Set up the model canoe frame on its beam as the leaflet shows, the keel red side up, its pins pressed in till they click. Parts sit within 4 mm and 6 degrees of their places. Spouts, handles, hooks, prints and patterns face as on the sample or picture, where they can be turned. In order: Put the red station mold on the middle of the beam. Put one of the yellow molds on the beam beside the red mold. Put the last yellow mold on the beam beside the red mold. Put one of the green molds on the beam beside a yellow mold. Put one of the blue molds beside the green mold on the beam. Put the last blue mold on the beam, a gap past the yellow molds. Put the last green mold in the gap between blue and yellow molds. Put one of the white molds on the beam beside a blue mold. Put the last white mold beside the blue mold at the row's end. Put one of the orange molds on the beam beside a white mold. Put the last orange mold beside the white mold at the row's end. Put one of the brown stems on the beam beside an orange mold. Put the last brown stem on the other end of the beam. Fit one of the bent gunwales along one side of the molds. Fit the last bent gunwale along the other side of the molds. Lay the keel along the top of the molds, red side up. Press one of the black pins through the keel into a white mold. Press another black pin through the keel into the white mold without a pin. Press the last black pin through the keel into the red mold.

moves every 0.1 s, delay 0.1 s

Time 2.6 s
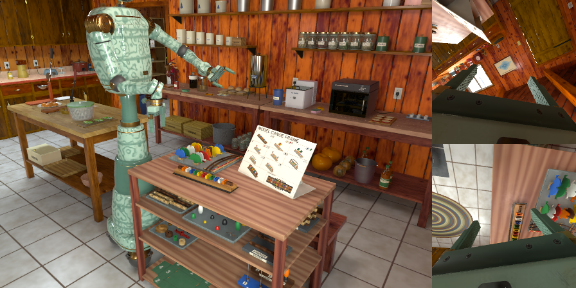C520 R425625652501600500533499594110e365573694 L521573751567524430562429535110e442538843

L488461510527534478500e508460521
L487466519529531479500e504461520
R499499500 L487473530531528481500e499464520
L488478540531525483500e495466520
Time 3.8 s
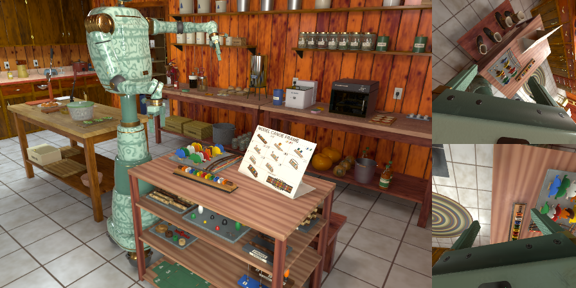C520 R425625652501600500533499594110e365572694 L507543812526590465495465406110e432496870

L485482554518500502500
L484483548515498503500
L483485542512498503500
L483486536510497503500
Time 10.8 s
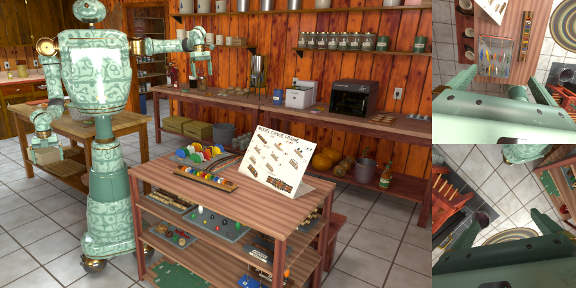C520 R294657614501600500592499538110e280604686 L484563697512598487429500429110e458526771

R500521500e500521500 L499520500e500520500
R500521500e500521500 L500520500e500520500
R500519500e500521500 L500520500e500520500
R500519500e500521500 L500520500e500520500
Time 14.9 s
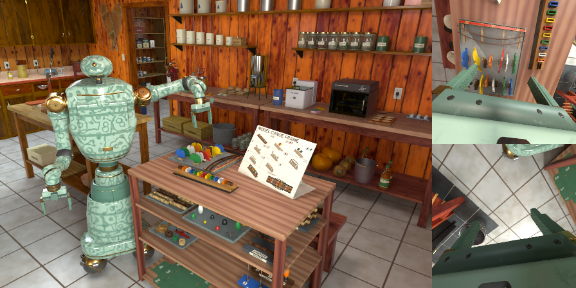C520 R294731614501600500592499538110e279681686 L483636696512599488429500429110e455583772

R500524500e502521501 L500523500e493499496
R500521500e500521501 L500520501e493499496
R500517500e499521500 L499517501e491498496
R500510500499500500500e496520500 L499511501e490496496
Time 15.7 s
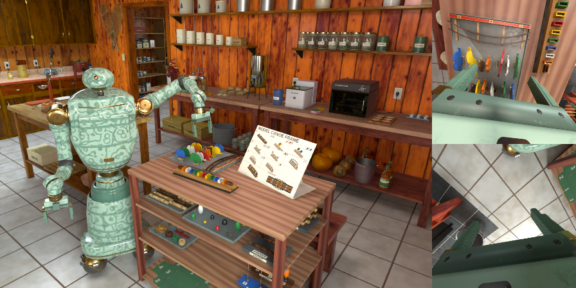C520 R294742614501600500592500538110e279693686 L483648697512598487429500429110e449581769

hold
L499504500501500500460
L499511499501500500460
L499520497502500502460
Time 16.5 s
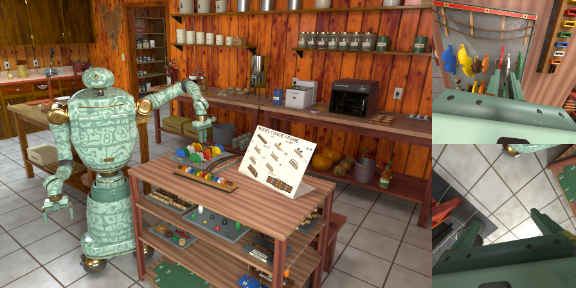C520 R294742614501600500592500538110e279693685 L483662695502600497428500430015e457588761

L499517498
L500510499
L500506500500500500500
L500503500
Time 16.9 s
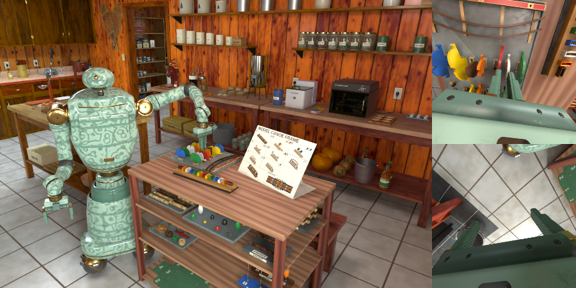C520 R294742614501600500592500538110e279693685 L483668694500600500428500431015e459592759

L500502500
hold
hold
hold
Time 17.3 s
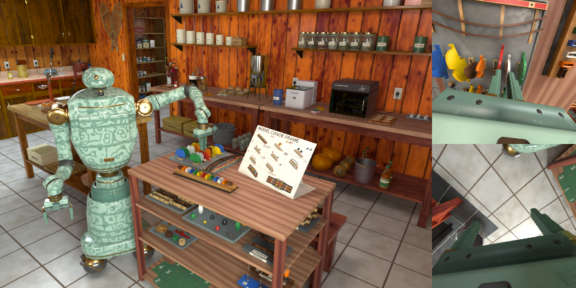C520 R294742614501600500592500538110e279693685 L483669694500600500428500431015e460592759

L499498506500499500500
L499497512500497500500
L499500512
L499503509
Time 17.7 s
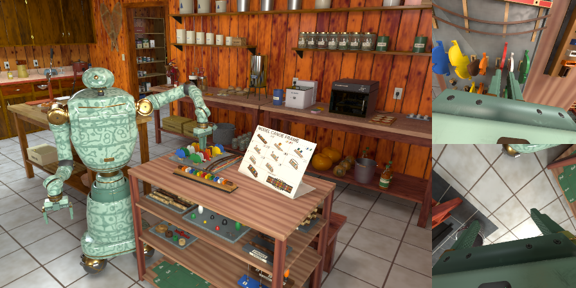C520 R294742614501600500592500538110e279693685 L482669698500600500430500429015e458589761

L500504504
L500504501
hold
L500501500
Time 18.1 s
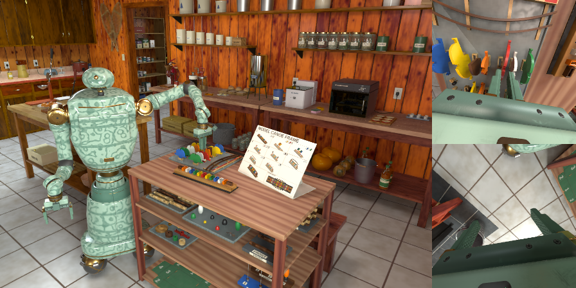C520 R294742614501600500592500538110e279693685 L482671699500600500430500429015e457589761

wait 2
L499500500
hold
L500501501
L500506501500500499500
L500512501
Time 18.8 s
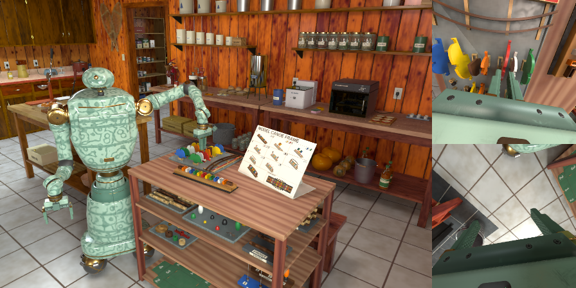C520 R294742614501600500592500538110e279693685 L483671699500600500430500429015e458590761

L499515501
L500516501
L500513500
L500508500
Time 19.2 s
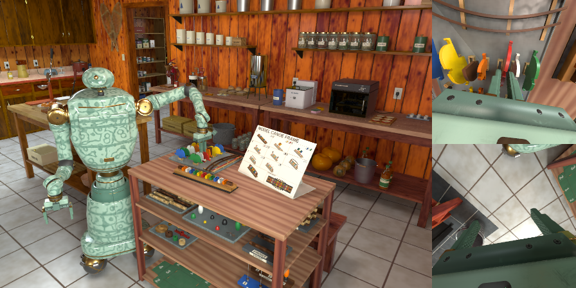C520 R294742614501600500592500538110e279693685 L482678699501600501430501429015e459592761

L499504501
L499502501
L500501500
hold
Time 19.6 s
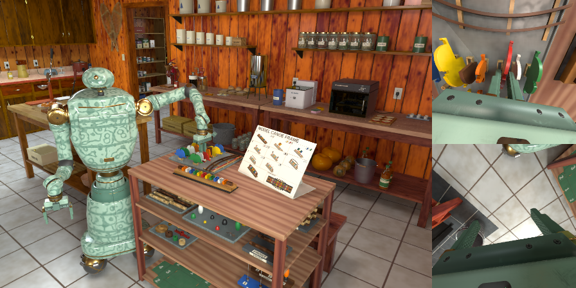C520 R294742614501600500592500538110e279693685 L482680699501600501430501429015e459594760

L500499500500500500485
hold
hold
hold
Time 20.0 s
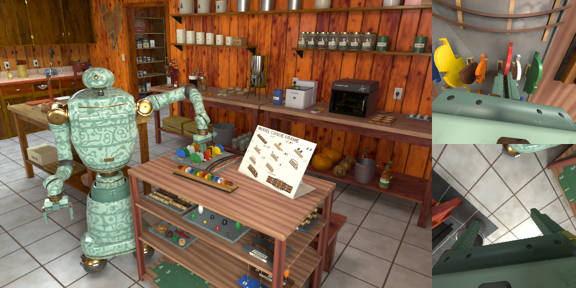C520 R294742614501600500592500538110e279693685 L482680699501600501430501429006e460594760

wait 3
L500489500
L500476500
L499463500
L500457497
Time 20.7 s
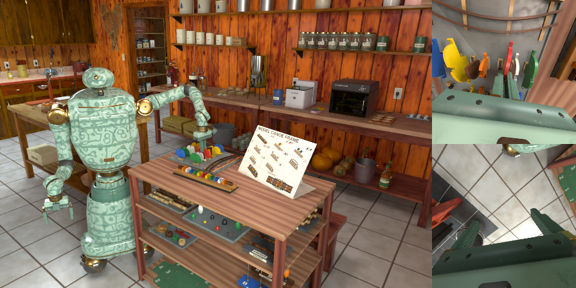C520 R294742614501600500592500538110e279693685 L482671699501600500430501429006e457589761

L501461486500505500500
L502471473500512500500
L503482465500520501500
L503490463500526501500
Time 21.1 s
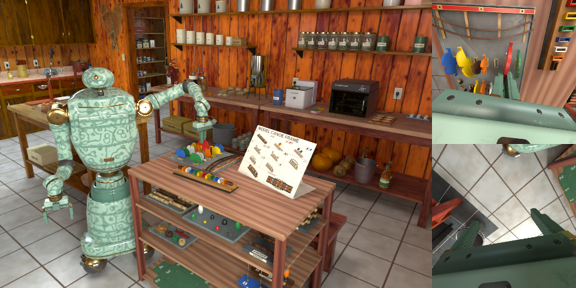C520 R294742614501600500592500538110e279693685 L483658691501600501421501438006e458586758

L504496462499529500500
L504500461499530500500
L504504461499531500500
L503506461499531500500
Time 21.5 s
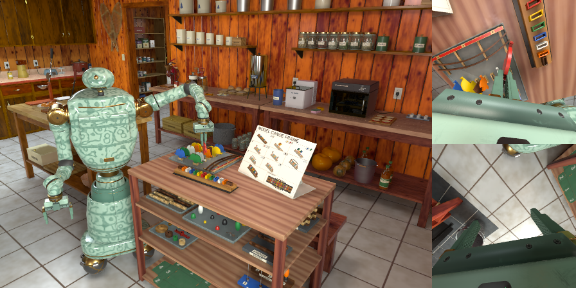C520 R294742614501600500592500538110e279693685 L485657672500600502401500483006e462585738

L503507461498530500500
L504507461498530500500
L504506462499530499500
L504506462499530499500
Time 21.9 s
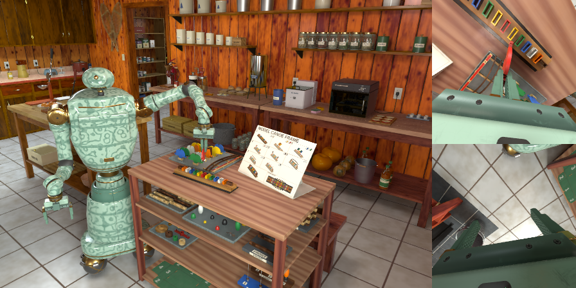C520 R294742614500600500592500538110e279693685 L486661655500600501404500529006e462585720

L504507461499527500500
L504509463499523500500
L503510471499514499500
L502510482499506499500
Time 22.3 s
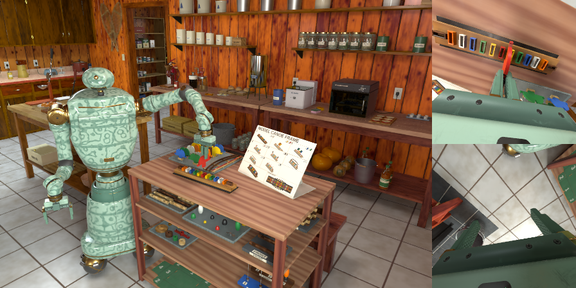C520 R294743614501600500592500538110e279693685 L487665640500600501419499558006e459589703

L501508492
L501506498
hold
L500501500
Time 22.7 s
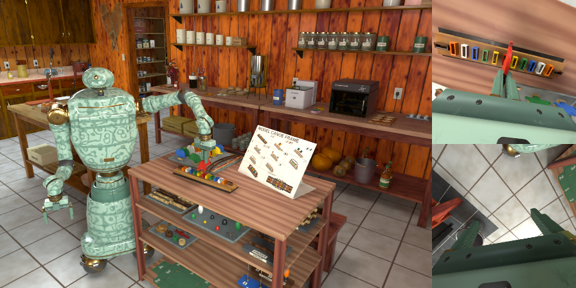C520 R294742614501600500592500538110e279693685 L487668638500600500419500559006e458591701

hold
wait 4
L499499501
hold
L500499501
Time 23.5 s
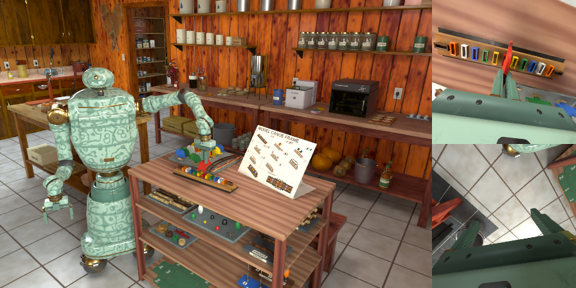C520 R294742614501600500592500538110e279693685 L487668638500600500419500559006e458591701

hold
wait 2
L499501499
L499502498
L499503499
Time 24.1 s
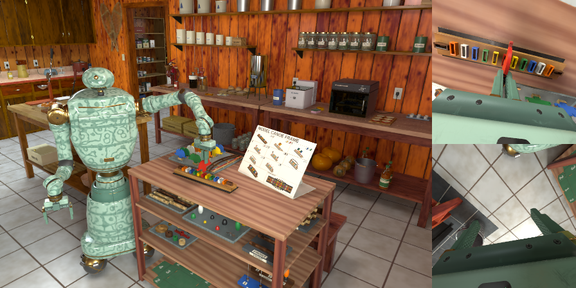C520 R294742614501600500592500538110e279693685 L487668638500600500419500559006e458591700

L499504500499500500500
L499505500
L500505500
L500504500
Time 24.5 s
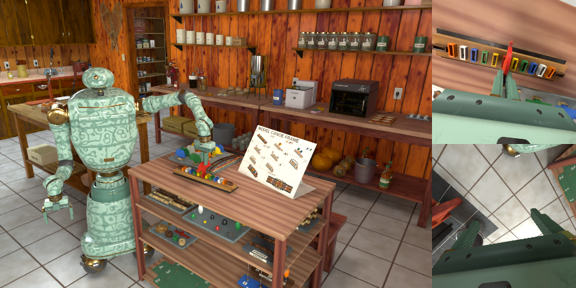C520 R294742614501600500592500538110e279693685 L487671637500600499419501559006e459592700

L499504501
L500505501
L500505500
L500504500
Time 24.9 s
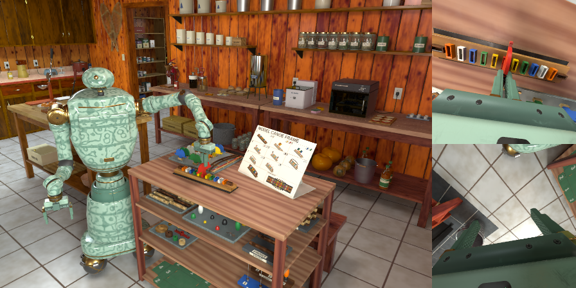C520 R294742614501600500592500538110e279693685 L487673637500600499419501559006e459593700

L500504500
L500503500
L500503500500500499510
hold
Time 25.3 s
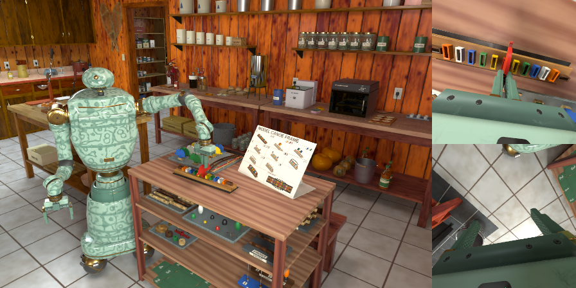C520 R294742614501600500592500538110e279693685 L487675637500600499419501559006e459594700

hold
hold
hold
hold
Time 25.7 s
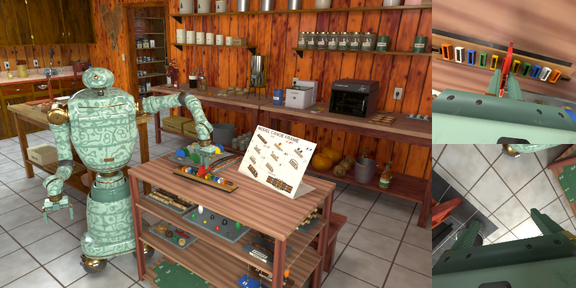C520 R294742614501600500592500538110e279693685 L487675637501600499419501559016e459594700

hold
hold
L500488501
L500477503
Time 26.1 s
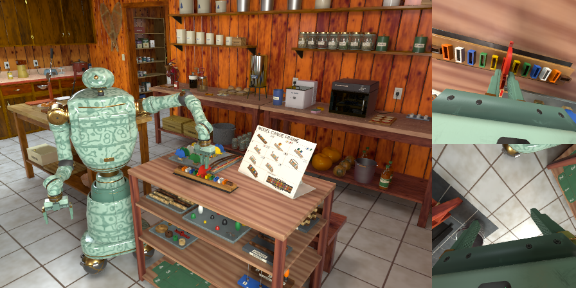C520 R294743614501600500592500538110e279693685 L487675637501600500419501559016e459593700

L501471515500496500500e504487519
L504471529501491500500e505483531
L506478538502482499500e505484534
L506486542503475499500
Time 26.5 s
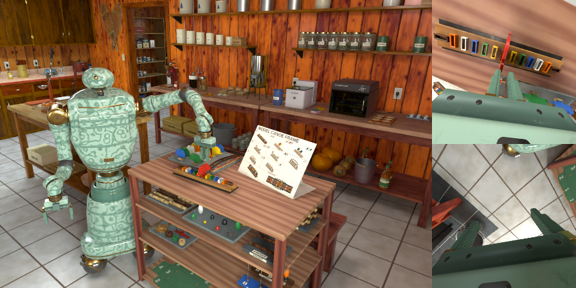C520 R294743614501600500592499538110e279693685 L488664643501600500416501554016e460588708

L506493543504471499500
L507497543504470500500
L506500543504470500500
L506502544505469500500
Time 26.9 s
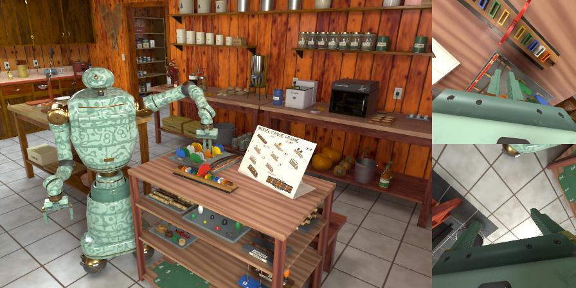C520 R294743614501600500592499538110e279693685 L491660664501600505401501511016e462584726

L505504543505469501500
L505504543504470501500e502508532
L505504543504470501500e502511532
L505504542504470502500
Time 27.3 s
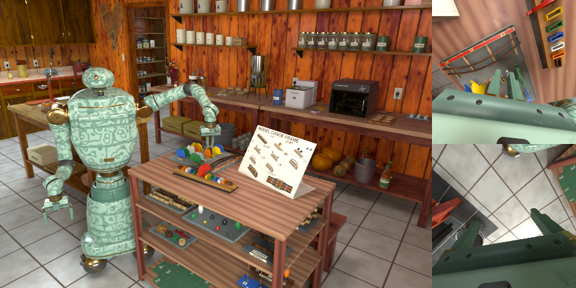C520 R294743614501600500592499538110e279693685 L494661680498600510404500471016e463586737

L505504542504470502500
L505504542504470502500
L505504542504470502500
L505503542504470503500
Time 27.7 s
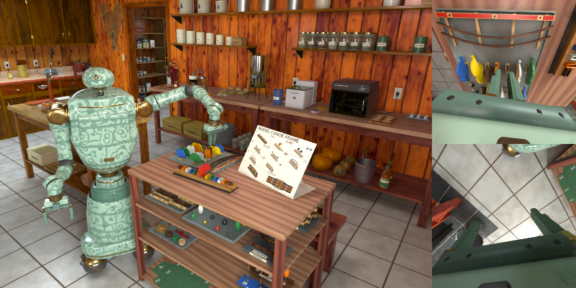C520 R294742614501600500592499538110e279693685 L496663700489599511430500428016e461591752

L505504543503474503500
L505507541502480502500
L504509532501488501500
L503509520
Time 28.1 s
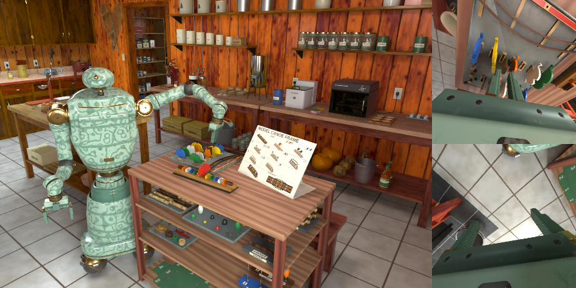C520 R294742614501600500592499538110e279693685 L498666717482598508459500409016e458589760

L502508510
L500506503
L499504500
L500502500
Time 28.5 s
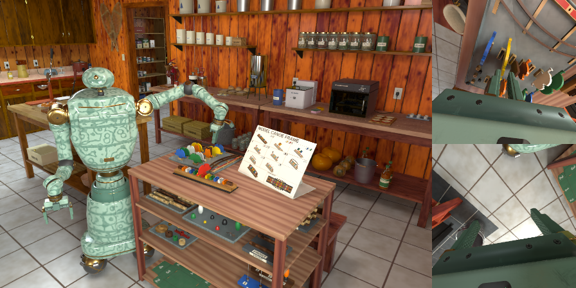C520 R294742614501600500592500538110e279693685 L499669721481598508460500408016e458590761

hold
hold
hold
L499507501
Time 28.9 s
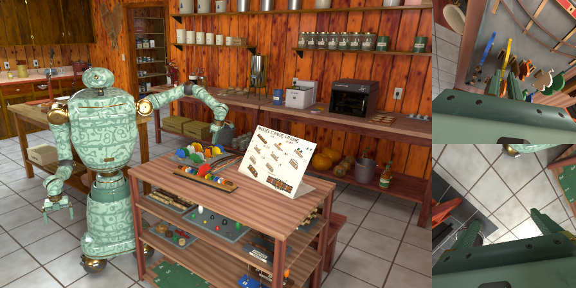C520 R294742614501600500592500538110e279693685 L499669721481598508460500408016e458590760

L500514501501500500500
L500518501
L500518501
L499515501
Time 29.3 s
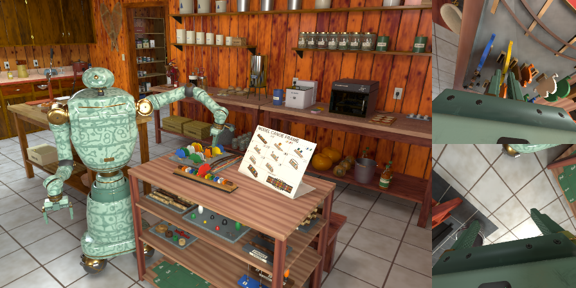C520 R294742614501600500592500538110e279693685 L499677721481598509460501408016e460594760

L500510500
L500506500
L500503500
L500501500
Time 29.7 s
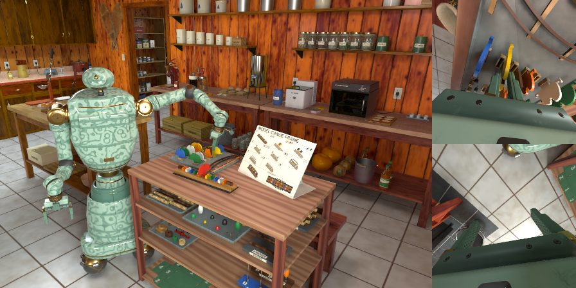C520 R294742614501600500592500538110e279693685 L499680721481598509460501408016e460596760

hold
hold
L499499501500500500484
hold
L500500500
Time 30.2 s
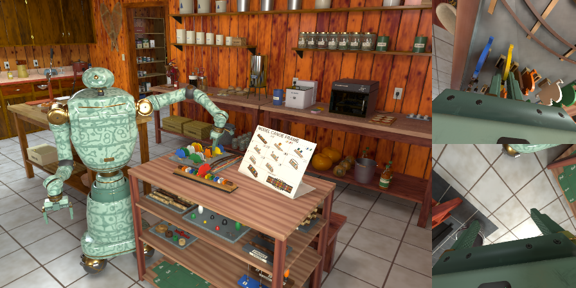C520 R294742614501600500592500538110e279693685 L499680721481598509460501408006e460596760

L500500500
hold
hold
L500488500
L500476500
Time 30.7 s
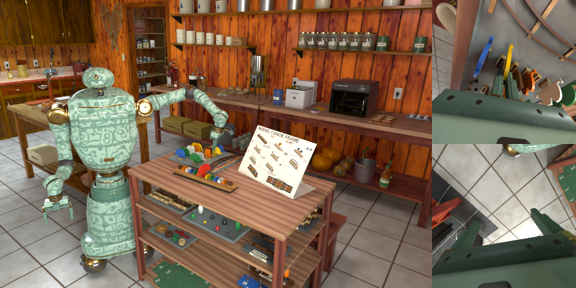C520 R294742614501600500592500538110e279693685 L499678721481598509460501408006e460595760

L499464499
L499458495500499500500
L498460481500495500500
L497467466500491500500
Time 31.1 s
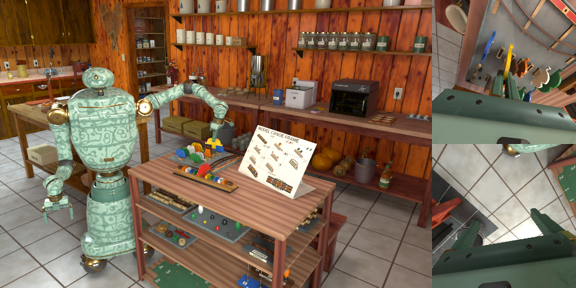C520 R294742614501600500592500538110e279693685 L499662717482598508463501407006e458587759

L495476455500483500500
L495483449500476500500
L495488446499473500500
L495492445499472500500
